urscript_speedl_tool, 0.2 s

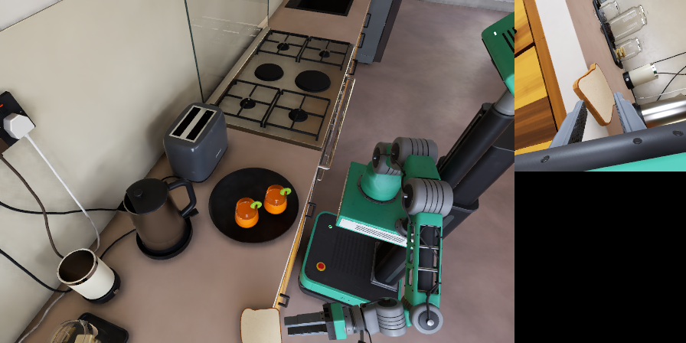R 88 886 181, -97 23 -4, -23 -95 20, 44. Camera 913, 0 77 64, 100 0 0

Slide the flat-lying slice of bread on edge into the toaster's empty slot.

speedl(in_tool([-0.008, -0.100, 0.024, -0.25, 0.02, -0.66]), a=5)
rq_move(154)
